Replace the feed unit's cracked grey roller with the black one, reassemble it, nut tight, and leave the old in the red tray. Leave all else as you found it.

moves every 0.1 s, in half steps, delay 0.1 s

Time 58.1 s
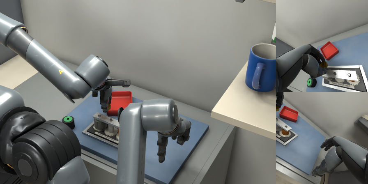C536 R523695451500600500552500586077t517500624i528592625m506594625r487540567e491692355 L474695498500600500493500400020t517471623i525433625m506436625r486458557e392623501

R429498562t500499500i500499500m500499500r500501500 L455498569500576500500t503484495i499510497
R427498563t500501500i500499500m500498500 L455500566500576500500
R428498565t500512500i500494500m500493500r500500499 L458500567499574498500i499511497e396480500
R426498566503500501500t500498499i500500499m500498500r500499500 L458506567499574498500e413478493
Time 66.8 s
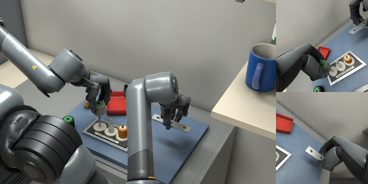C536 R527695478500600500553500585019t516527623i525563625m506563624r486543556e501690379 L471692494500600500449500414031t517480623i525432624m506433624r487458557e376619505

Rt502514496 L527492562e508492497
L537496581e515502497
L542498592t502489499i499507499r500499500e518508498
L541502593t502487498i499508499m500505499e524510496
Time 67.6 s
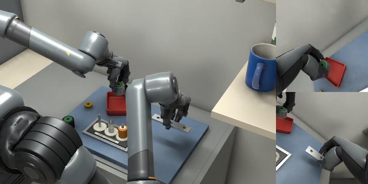C536 R527695478500600500553500585019t517527623i525563625m506563624r486543556e501691379 L485697526499600500450499413030t517479623i525432625m506433624r486457557e384622503

L499532503t501487498i499508498m500505499
Lt501490498i499507498m500503499
L501502497
hold
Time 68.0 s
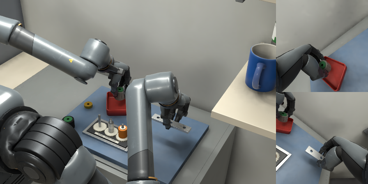C536 R527695478500600500553500585019t517527623i525563625m506563624r486543556e501691379 L485702527500600500450500413031t517480623i525432625m506433624r486457557e385626503

hold
hold
L498518501
L498536501
L499538498
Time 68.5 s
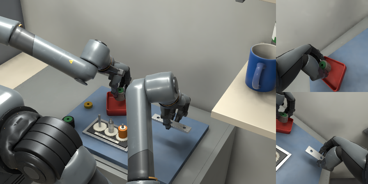C536 R527695478500600500553500585019t517527623i525563625m506563624r486543556e501691380 L485704527500600500450500413031t517480623i525432624m506433624r486457557e386627503

L500526500e501510497
L500514500e503500498
L499504498
L499500498
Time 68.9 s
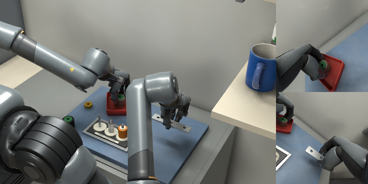C536 R527695478500600500553500585019t517527623i525563625m506563624r486543556e501690379 L485710527500600500450500413031t517480623i525432624m506433624r486457557e387630503

hold
Lt501492499i500505499
L500498500t500497500i500502500m500501500
Lt500501500i500499500m500499500
L500496500t500501500i500499500m500498500
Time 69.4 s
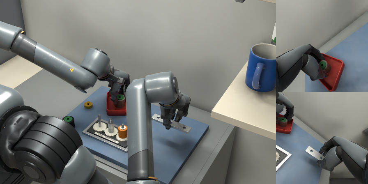C536 R527695478500600500553500585019t517527623i525563625m506563624r486543556e501690379 L485710527500600500450500413032t517481623i525432625m506433624r486457557e387630503

L500496500t500502500i500498500m500498500
L500494500t500502500i500498500m500497500
L500488500t500505500i501493500m500493500r500501501
L500474500t500510500i501487500m500487500r500501505
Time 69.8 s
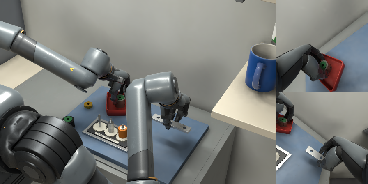C536 R527695478500600500553500585019t517527623i525563625m506563624r486543556e501690379 L485709527500600500450500413036t517483624i526430625m506430625r486457557e387630503

L496458498t500512500i501485500m500484500r500503507
L483440489t500508500i501489500r500502507
L467436476t500503500r500501505
L443456458e445462511
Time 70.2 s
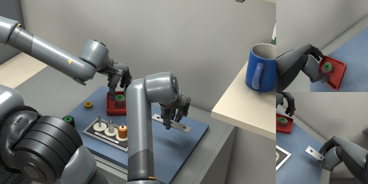C536 R527695478499600500553500585019t517527623i525563625m506563624r486543556e501690379 L483699525500600500450500413064t517494624i527414625m506413625r487460564e381623504

L424484445r500500502e430470511
L414500440e428482507
L413502438
Rt503514497 L416504439
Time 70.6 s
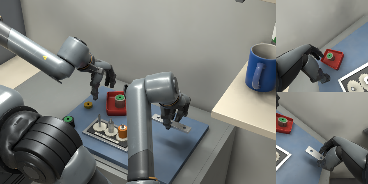C536 R527695478499600500553500585019t517527623i525563625m506563624r486543556e501691379 L469695515500600501450501413065t517494624i527413625m506412624r487460567e370619506

L416506439498500501500
L421518442e442502496
L433534451e455510497
L457544468e477522498
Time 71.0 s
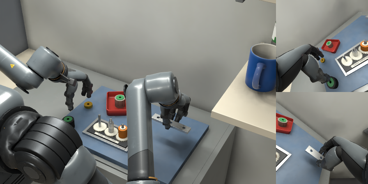C536 R527695478500600500553500585019t518527623i525563625m506562624r486543556e501690379 L451696502501600501450501413065t517494624i527413625m506412624r487460567e355619505

L481546486e494524502
L496530498
Rt500515496m500494498 L500512500
hold
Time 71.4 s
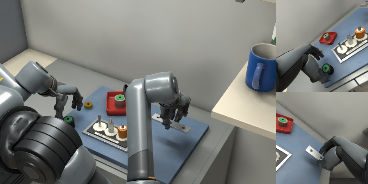C536 R527695478500600500553500585019t518527623i525563625m506562624r486543556e501691379 L445704498500600500450500413065t517494624i527413625m506412624r487460567e352623505

L499500498
hold
hold
L496516498t500497500i500502500m500503500
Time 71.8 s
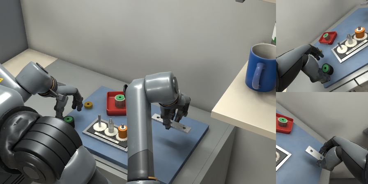C536 R527695478500600500553500585019t517527623i525563625m506563625r486543556e501691379 L445705498500600500450500413065t517494624i527413625m506412624r487460567e353624505

L492528496498502501500t500492500i499508500m500508500
L492528496t500488500i499511500m500512500
L496520498500500500500t500489500i499511500m500512500
L499512498t500490500i499512500m500512500
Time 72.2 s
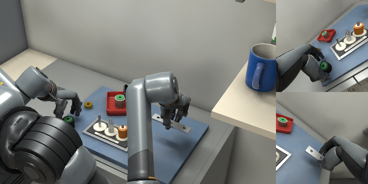C536 R527695478500600500553500585019t517527623i525563625m506563625r486543556e501691379 L444709497500600499449499414051t517487624i527420625m506420625r487460567e352626505

L500506500t500491500i499506500m500507500
Lt500492500i499506500m500505500
Lt500501500i500502500m500501500
Lt501496499i500505499m500503499r500500499
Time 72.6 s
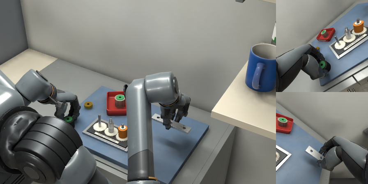C536 R527695477500600500553500585019t517527623i525563625m506563625r486543556e501691379 L444711497500600500450500414032t517478624i526429625m506430625r487460567e353628505

Lt501490497i499508498m500506498r500500497
Lt501485497i499509498m500507498
L500496500t501486497r500500497
L500478500t501484497i499510498m500507498r500500497
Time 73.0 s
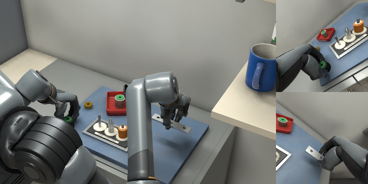C536 R527695478500600500553500585019t517527623i525563625m506563625r486543556e501691379 L444711497500600499450500414030t517478623i526431625m506432624r487460564e353628505

L500456500r500500497
L502430499r500500497e491452497
L511414498r500500497
L540426492
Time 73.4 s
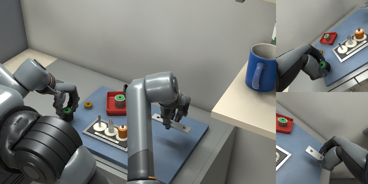C536 R527695478500600500553500585019t517527623i525563625m506563625r486543556e501691379 L445699497500600500450500414030t516478624i525431625m506432624r487460560e351622505

L574450489r500499498
L595472487500502500500e593492505
L597490486e597498500
L578502487t502484497r500499499
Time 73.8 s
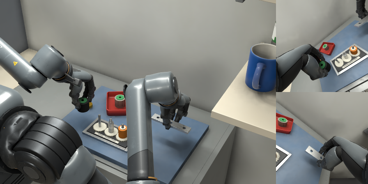C536 R527695478500600500553500585019t517527623i525563625m506563625r486543556e501691379 L461690495500600499449499414030t516478624i525431625m506432624r487459558e363617505

L552508492
L525508498
L507504500r500499499
L500502500
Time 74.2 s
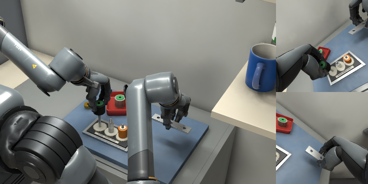C536 R527695477500600500553500585019t517527623i525563625m506563625r486543556e501690379 L471692493500600500449499414030t516478624i525431625m506432624r487458557e376618505

hold
hold
hold
L498502501
L498506501
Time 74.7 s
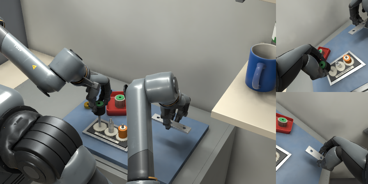C536 R527695478500600500553500585019t517527623i525563625m506563625r486543556e501690379 L471692493500600500449500414030t516478624i525431625m506432624r486457556e376619505

L498510501
L500512500500502500500
L500512500
L499510498
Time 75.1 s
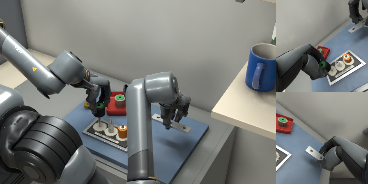C536 R527695478500600500553500585019t517527623i525563625m506563625r486543556e501690379 L471694494500600500448500414030t516478624i525431625m506432624r486457556e376620505

L499510498
hold
hold
hold
